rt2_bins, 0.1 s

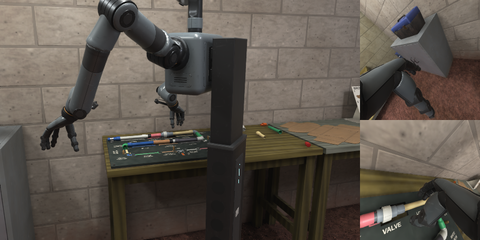R 337 -369 92, -1 -1 -100, -5 -100 1, 55, tips 17 11 123, 27 82 124, 6 83 125, -13 40 66. L 386 452 181, 0 1 -100, -99 -13 0, 96, tips 17 13 122, 29 -106 123, 6 -107 125, -18 -107 121. Base. Camera -510 1228 543, 45 -87 -23, -89 -46 0

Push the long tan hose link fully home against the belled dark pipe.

0 121 122 128 128 128 114 107 128 128 128 128 128 128 128 128 128 128 128 128 128 128 128 128 128 128 0 128 128 128 128 128 128 128 128 128 128 128 128 128 128 128
